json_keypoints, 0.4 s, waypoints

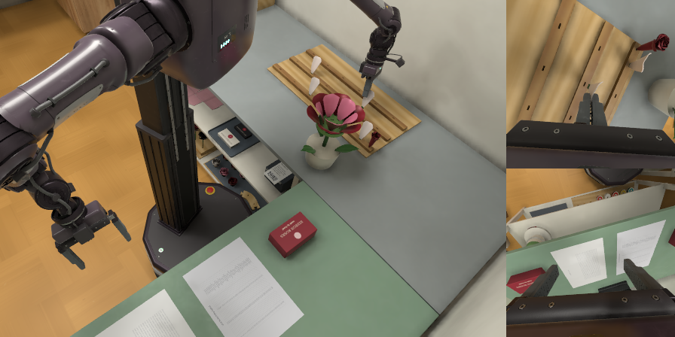R 71 -449 959, 42 0 -91, 42 89 19, 110. L 391 576 866, 15 -27 -95, -5 -96 27, 2. Base. Camera 510 -612 1822, -25 54 -81, 85 52 8
{"right": {"points": [21.1, -448.8, 1068.2, 43.9, -506.8, 946.7, 98.8, -391.6, 971.7]}, "left": {"points": [373.0, 609.1, 980.0, 390.2, 565.8, 868.9, 391.2, 586.5, 863.1]}, "base": [0.0, 0.0, 0.000]}

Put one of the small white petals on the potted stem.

{"right": {"points": [19.8, -449.0, 1068.1, 42.7, -507.0, 946.7, 97.6, -391.8, 971.6]}, "left": {"points": [375.3, 542.9, 1113.7, 383.8, 498.9, 1001.9, 388.7, 517.6, 996.7]}}
